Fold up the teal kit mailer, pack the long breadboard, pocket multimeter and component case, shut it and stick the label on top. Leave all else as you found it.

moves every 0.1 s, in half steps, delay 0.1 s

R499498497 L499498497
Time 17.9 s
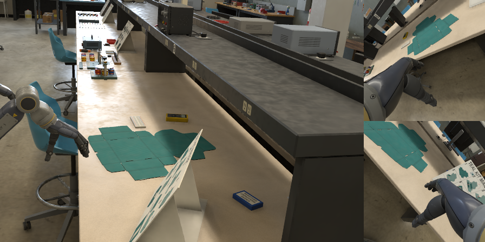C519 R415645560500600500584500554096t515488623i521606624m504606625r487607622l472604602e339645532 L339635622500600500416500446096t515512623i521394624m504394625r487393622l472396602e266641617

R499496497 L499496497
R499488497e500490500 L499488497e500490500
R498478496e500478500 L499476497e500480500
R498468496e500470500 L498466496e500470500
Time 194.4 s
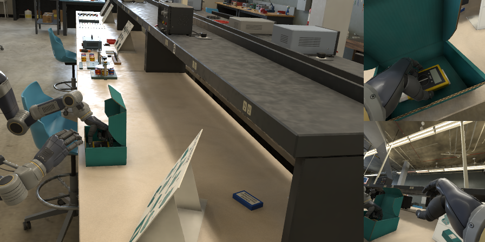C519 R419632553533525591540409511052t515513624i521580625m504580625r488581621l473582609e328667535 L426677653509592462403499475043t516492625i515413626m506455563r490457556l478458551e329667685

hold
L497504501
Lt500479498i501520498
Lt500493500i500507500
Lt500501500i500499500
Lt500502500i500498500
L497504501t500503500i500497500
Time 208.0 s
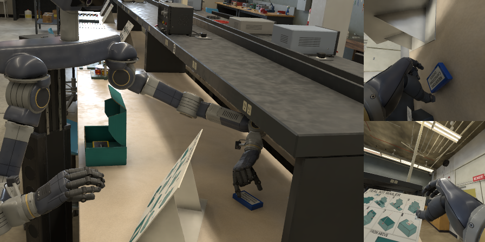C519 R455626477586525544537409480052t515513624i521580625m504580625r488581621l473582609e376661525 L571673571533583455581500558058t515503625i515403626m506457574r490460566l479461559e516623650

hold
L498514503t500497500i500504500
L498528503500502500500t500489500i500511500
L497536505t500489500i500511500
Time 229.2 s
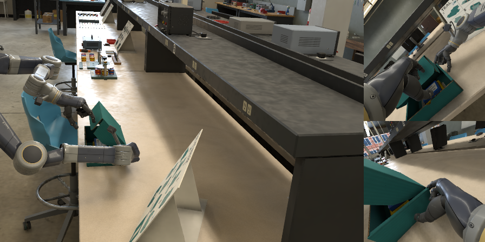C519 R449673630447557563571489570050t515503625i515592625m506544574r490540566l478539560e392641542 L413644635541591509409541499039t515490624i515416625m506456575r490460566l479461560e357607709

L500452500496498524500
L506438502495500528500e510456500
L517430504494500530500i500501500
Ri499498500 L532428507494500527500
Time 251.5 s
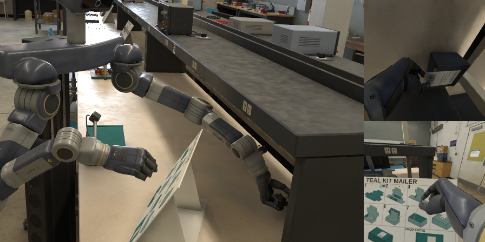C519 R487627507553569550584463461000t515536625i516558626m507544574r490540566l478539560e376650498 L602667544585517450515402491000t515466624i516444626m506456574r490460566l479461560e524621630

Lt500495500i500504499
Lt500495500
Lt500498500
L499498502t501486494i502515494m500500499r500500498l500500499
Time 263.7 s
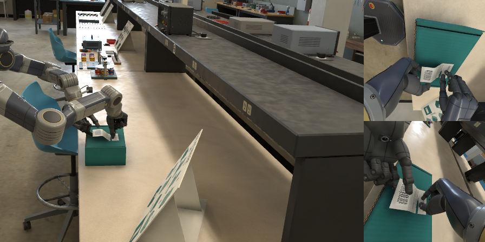C519 R439662654501600504506496600000t515536624i516558626m507544574r490540566l478539560e403620559 L421655652578529445531405494011t515469624i515429624m506457572r490460566l479461559e348620739

Li501507501
Ri500501501 Li500506500m500499501
Rt501500500i500501500 Li500504500
Rt500506498i500496499m500500499r500500499l500500499 Li500502500
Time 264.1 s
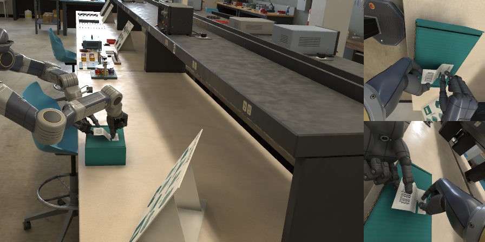C519 R439662654501600504506496600000t516536624i516558625m507544574r490540566l478539560e403620560 L421655652578529445531405494007t515469624i515437626m507457574r490460566l479461559e348620739

Rt501511496i502490496m500500497r500500497l501500497 Li500501500
Rt501513496i502489496
Rt501514495i502490496m500500497r500500497l501501497
Rt501514495i501491496m500500497r500500497l501501497 Li500499500
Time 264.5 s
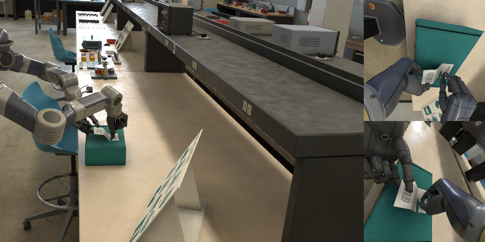C519 R439662653500600503506497600000t516541622i517551623m507544572r490540564l479539557e403620559 L421655651578529445531405493006t515468624i516440625m507456574r490460566l479461559e348620739

Ri501490496m500500497r500500497 Li500498500
Rm500500497r500500497l500500498
R498524503t501513495i501491496m500500497r500500497l500500498 L499502502
Rt500493503i499507503m500500506r500500505l500499504 L493502500i499499500
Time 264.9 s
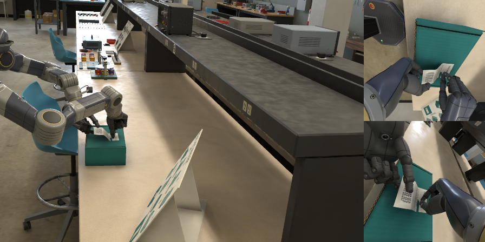C519 R439662653500600503506497600000t515541622i517551623m507544568r490540560l479540554e403621559 L421655651578529445531405493006t515468624i516438625m507456574r490460566l479461559e348620739

Rt500492503l500499505 L484500499
Rt499491503 L475500497
Rt499492502i499507502 L466500496
Rt499492502i499508502r500500501l500500501 L451498498
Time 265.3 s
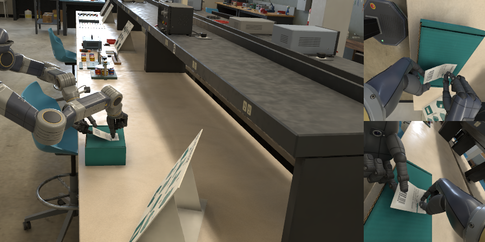C519 R439662654501600504506496600000t515539623i517553624m507544574r490540565l479539558e403621559 L418655651578529445531405494007t515468624i515438625m507456574r490460566l479461559e346621739

Rt499491502i498509502 L431494501
Ri498509502 L424486516
Rt499490503i498510503 L426476537
R495514497i498510503 L433468556
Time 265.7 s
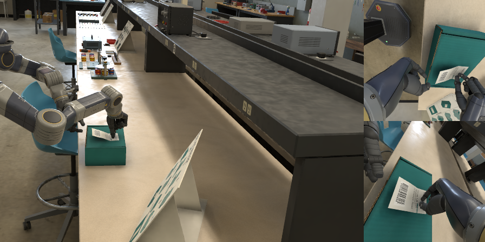C519 R439662654500600504506496600000t515538623i516554624m507544574r490540566l479539559e403621560 L404654652578529445531405494007t515468624i515438625m507456574r490460566l479461559e338621742

R492496497t499489503i498511503 L436464568
R482486495 L449468557
R465482491i500500499e496496478 L470480530500500500500
R457488488t501504499i501495499e495496475 L487490508
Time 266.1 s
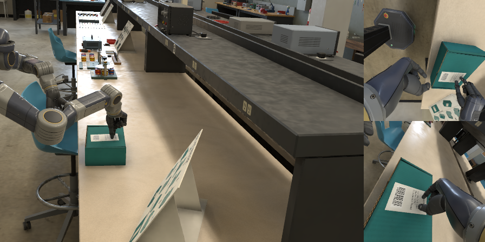C519 R438661654500600503506497600010t514529626i515564627m507544574r490540566l479539559e403620559 L391647665578529445531405494007t515468624i515438625m507456574r490460566l479461559e314612749

R464500489t501507498i501494499
R476516493t501507498
R488532496
R494532498
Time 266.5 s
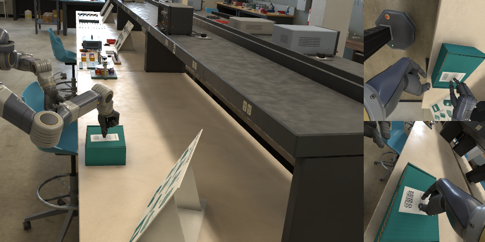C519 R430661652500600503506497600003t515534625i516559626m507544574r490540566l479539559e401621554 L389646666578529445531405494007t515468624i515438625m507456574r490460566l479461559e311611750

R495526497
hold
hold
R497524501
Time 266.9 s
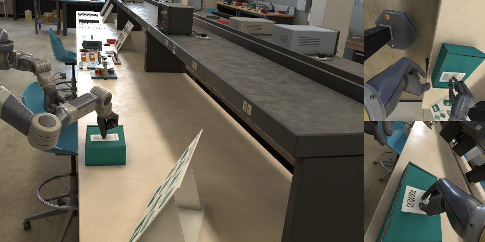C519 R430662652501600504507496600001t515535624i516559626m507544574r490540566l479539559e401622554 L389645666578529445531405494007t515468624i515438625m507456574r490460566l479461559e311611750

R497522501t501500501
R496508499i500500499
R494488498
R479478495
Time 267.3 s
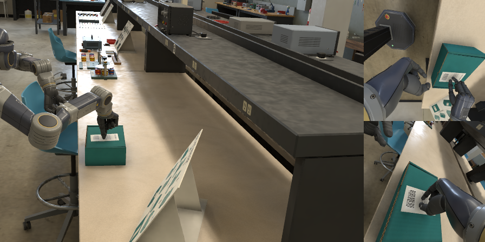C519 R430662652500600503506497600000t514536624i516558626m507544574r490540566l479539559e401622554 L389646666578529445531405494007t515468624i515438625m507456574r490460566l479461559e311611750

R455480491e494494477
R447498488i500500501
R464512489
R482524495
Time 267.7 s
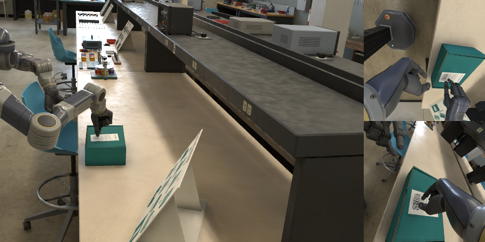C519 R423659651500600503506497600001t515535625i516558625m507544574r490540566l479539559e400622550 L389646666578529445531405494007t515468624i515438625m507456574r490460566l479461559e311611750

R494530498
R498526499
hold
Rt499500500
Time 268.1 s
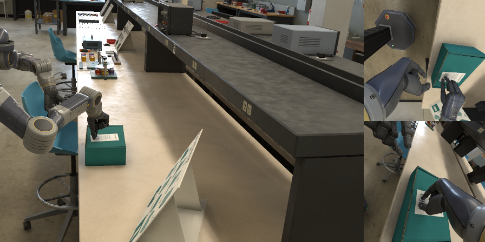C519 R420662650500600504507496600000t515536624i516558626m507544574r490540566l479539559e398624549 L389645666578529445531405494007t515468624i515438625m507456574r490460566l479461559e311611750

hold
R500518500t500499500
R500510500i500501500
R500492500
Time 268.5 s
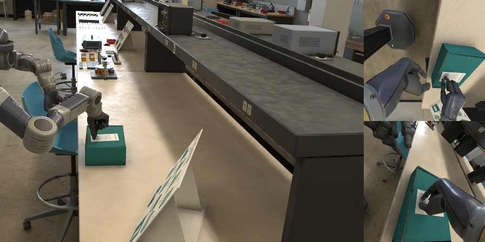C519 R420662650500600503506497600000t515536624i516558626m507544574r490540566l479539559e398624549 L389646666578529445531405494007t515468624i515438625m507456574r490460566l479461559e311611749

R498468499
R497460501e508478498
R496478499
R497492498
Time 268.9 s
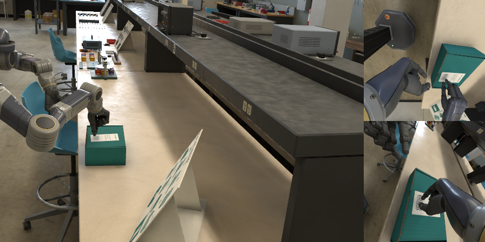C519 R421658650500600503506497600001t515536624i516559626m507544574r490540566l479539559e400621550 L390646666578529445531405494007t515468624i515438625m507456574r490460566l479461559e311611750

hold
hold
hold
R498500499
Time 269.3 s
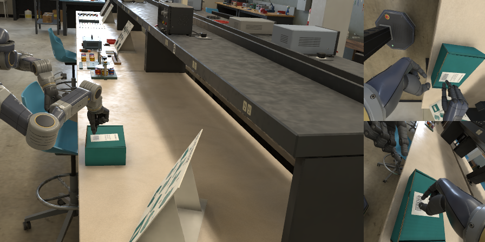C519 R420657650500600503506497600001t515536624i516559626m507544574r490540566l479539559e400621549 L389646666578529445531405494007t515468624i515438625m507456574r490460566l479461559e311611750

R499500497
L498500499
hold
R498500499
hold
R498494496500502500500t500495500i499504500 Lt500505500i500495500
R493464485503510499500t500487500i499512500 Lt500513500i500487500
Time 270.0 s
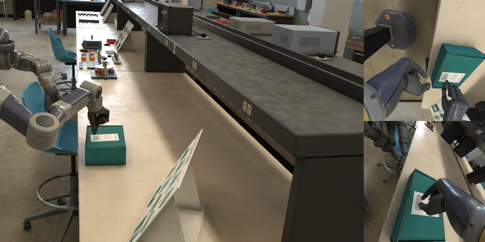C519 R421657650500600503506497600001t515536624i516559626m507544574r490540566l479539559e400621549 L389646666578529445531405494007t515468624i515438625m507456574r490460566l479461559e311611749

R487434469506518499500t500480500i499520500 Lt500521500i500479500
R484434450506520499500t500477500i500523500e486480449 Lt500519500i500481500
R482446434506520499500e476484440
R485460417503516499500e462494432 Li500496500
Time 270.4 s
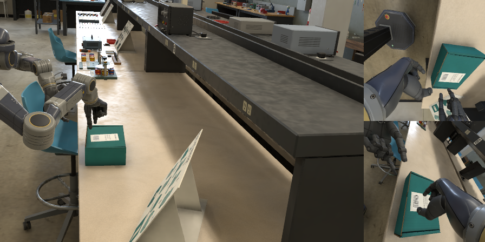C519 R419646644501600506517494598029t515517624i515577626m507544574r490540566l479539559e398618542 L389646666578529445531405494034t515487624i515419625m507456574r490460566l479461559e311611750

R488472404502514501500e448502428
R490480401502512501500e438508428
R494484403500508500500e437508437
R496488422500506500500e446506451
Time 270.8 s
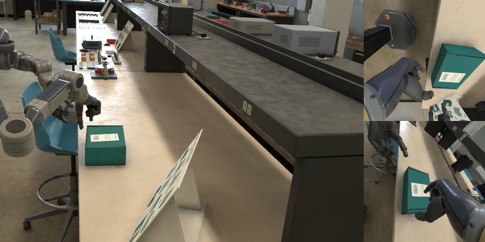C519 R417639625503600508529491595042t515508624i515585626m507544574r490540566l479539559e387618526 L389646666578529445531405494042t515492624i515415625m507456574r490460566l479461559e311611750

R496492446 L498500499
R497496473
hold
R500500500
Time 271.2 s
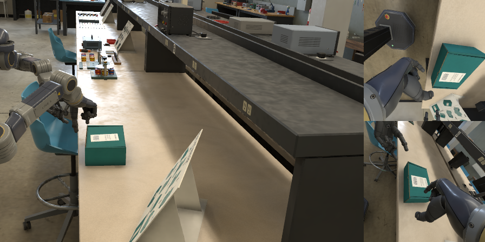C519 R416637612503600509531491595042t515508624i515585626m507544574r490540566l479539559e378619518 L389646665578529445531405494042t515492624i515415625m507456574r490460566l479461559e311611750

hold
hold
hold
R497500501500502500500
hold
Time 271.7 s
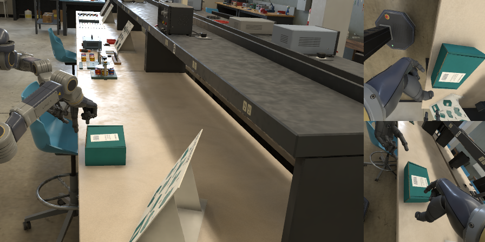C519 R416637612503600508531491595042t515508624i515585626m507544574r490540566l479539559e378619518 L389646666578529445531405494042t515492624i515415625m507456574r490460566l479461559e311611750

hold
hold
hold
hold
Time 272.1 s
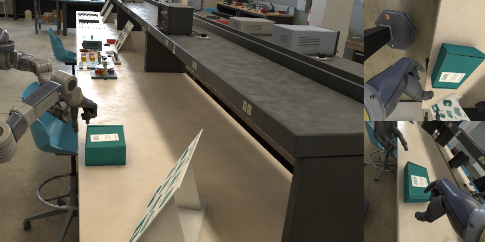C519 R416637612503600508532491594042t515508624i515585626m507544574r490540566l479539559e378619519 L389646666578529445531405494042t515492624i515415625m507456574r490460566l479461559e311611750

hold
hold
hold
hold
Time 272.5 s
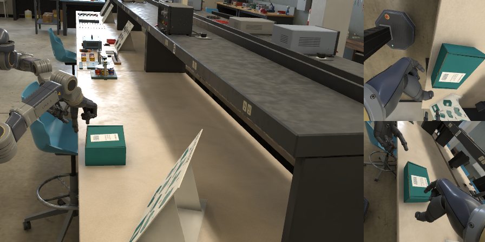C519 R416637612503600508532491594042t515508624i515585626m507544574r490540566l479539559e378619519 L389646666578529445531405494042t515492624i515415625m507456574r490460566l479461559e311611750

done
